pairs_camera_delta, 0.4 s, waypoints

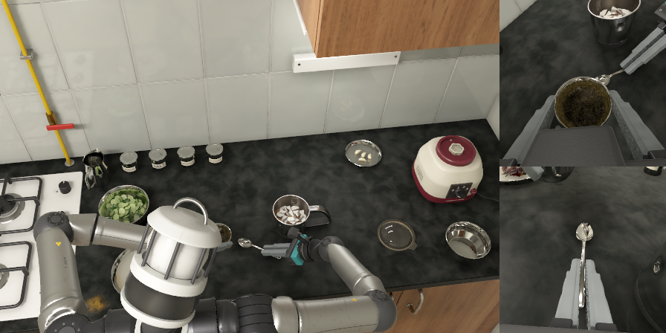R 51 249 1571, -74 12 66, 42 -69 59, 6. L -88 196 1510, 49 2 87, 69 61 -39, 71. Camera 1378, 0 -64 -77

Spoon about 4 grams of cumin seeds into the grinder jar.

R: position x=+0 y=-9 z=-10 grip=-6 | L: position x=+0 y=+0 z=+0 grip=-9
